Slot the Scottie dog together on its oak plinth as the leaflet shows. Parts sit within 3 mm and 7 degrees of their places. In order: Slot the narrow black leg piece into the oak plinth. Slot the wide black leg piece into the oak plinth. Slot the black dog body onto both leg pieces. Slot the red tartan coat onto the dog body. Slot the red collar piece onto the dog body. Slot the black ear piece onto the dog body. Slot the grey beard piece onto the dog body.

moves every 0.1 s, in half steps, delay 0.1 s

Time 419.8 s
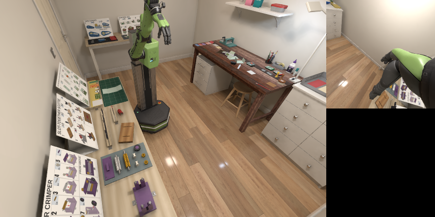C544 R502584496500600500555500416096t515488623i521606624m504606625r487607622e464595551

B535500501
B540500501
B545500501
B549500501
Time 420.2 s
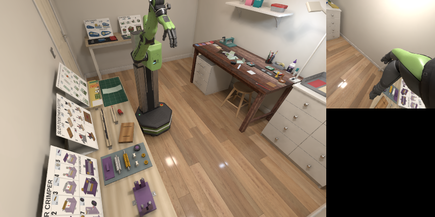C544 R511584483500600500555500417096t515488623i521606624m504606625r487607622e472595539

B553500501
B556500501
B560500501
B563500501
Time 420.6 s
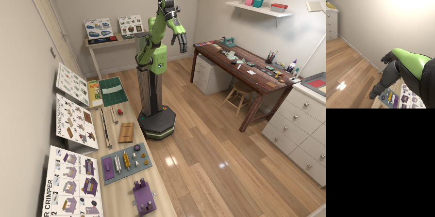C544 R524584465500600500555500417096t515488623i521606624m504606625r487607622e484595520

B567500501
B569500501
B571500501
B574500502
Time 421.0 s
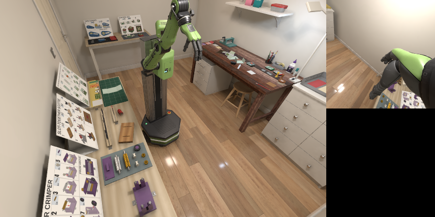C544 R538584444500600500556500417096t515488623i521606624m504606625r487607622e500595498

B575500502
B577500502
B578500501
B578500501
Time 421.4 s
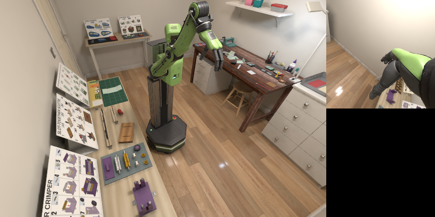C544 R558584415500600500556500417096t515488623i521606624m504606625r487607622e517595472

B577500501
B577500502
B577500502
B576500502
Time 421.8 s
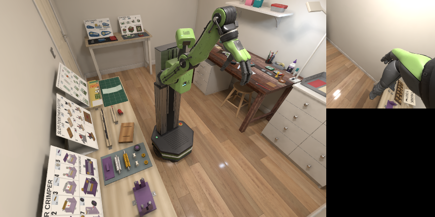C544 R575584391500600500556500417096t515488623i521606624m504606625r487607622e536595445

B574500501
B572500501
B570500501
B567500502
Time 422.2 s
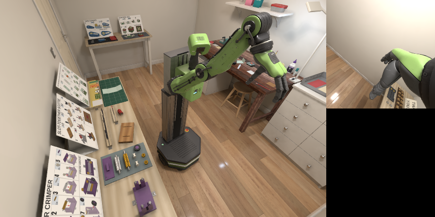C544 R595584363500600500556500417096t515488623i521606624m504606625r487607622e554595419

B565500502
B562500501
B558500501
B553500501
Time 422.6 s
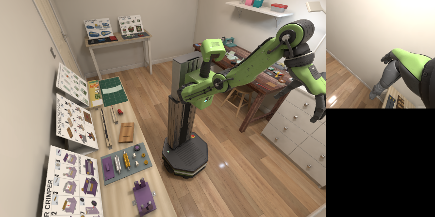C544 R611584340500600500557500418096t515488623i521606624m504606625r487607622e570595396

B550500501
B546500501
B542500501
B536500501
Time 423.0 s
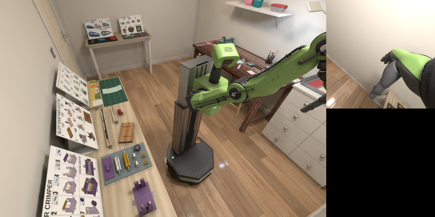C544 R623584324500600500557500418096t515488623i521606624m504606625r487607622e582594378

B531500500
B526500500
B521500500
B516500500
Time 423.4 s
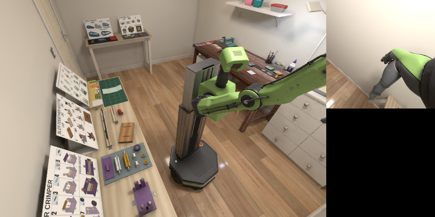C544 R630584314500600500557500418096t515488623i521606624m504606625r487607622e590595367

B511500500
hold
B501500497
B500500490
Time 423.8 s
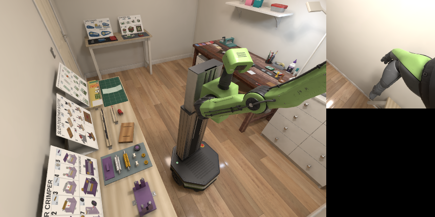C544 R633584310500600500557500418096t515488623i521606624m504606625r487607622e593595363

B500500480
R498500498 B500500471
B500500462
R496498500 B500500454
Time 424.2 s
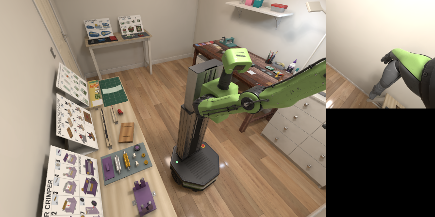C544 R626584308500600500553500415096t515488623i521606624m504606625r487607622e589595363

B500500446
B500500439
R498500500 B500500433
B500500428
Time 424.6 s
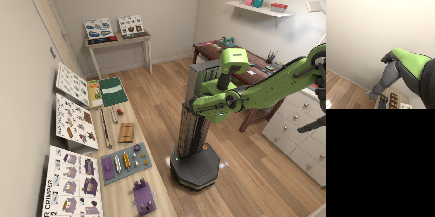C544 R599584303500600500537500407096t515488623i521606624m504606625r487607622e575594364

B500500424
B500500420
B500500417
B500500415
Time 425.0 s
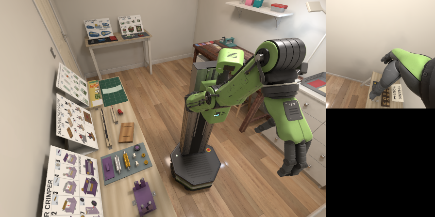C544 R565584304500600500516500401096t515488623i521606624m504606625r487607622e556594368

B500500415
B500500415
B500500417
B500500419
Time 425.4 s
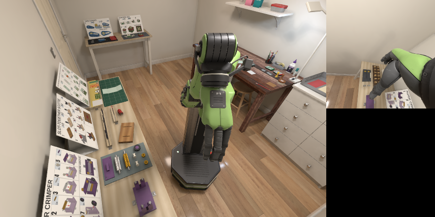C544 R534584312500600500494500400096t515488623i521606624m504606625r487607622e536594377

B500500423
B500500428
B500500433
B500500439
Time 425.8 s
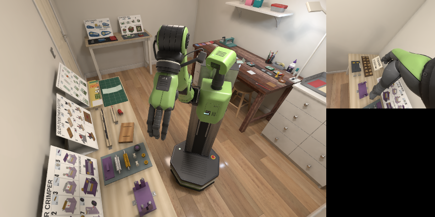C544 R500584329500600500469500405096t515488623i521606624m504606625r487607622e520594390

B500500446
B499500454
B499500462
R503500500 B500500471
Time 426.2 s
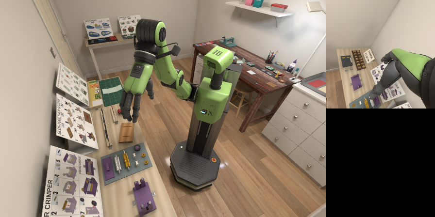C544 R482584343500600500455500411096t515488623i521606624m504606625r487607622e511594402

R504500498 B501500480
B500500489
R503502495
hold
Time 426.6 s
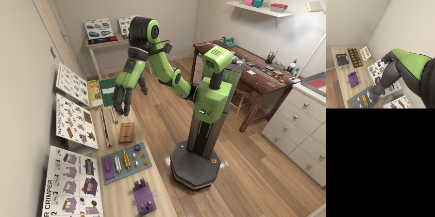C544 R477584348500600500451500413096t515488623i521606624m504606625r487607622e508595406

hold
hold
hold
E491503
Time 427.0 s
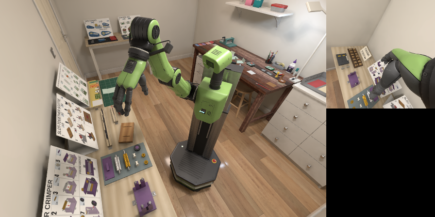C544 R477584348500600500451500413096t515488623i521606624m504606625r487607622e508595406

E468510
E436521
E408530
E396534
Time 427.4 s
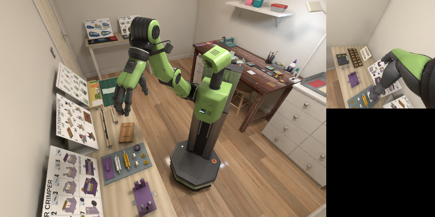C544 R478584348500600500451500413096t515488623i521606624m504606625r487607622e508595406

E406531
E435521
hold
hold
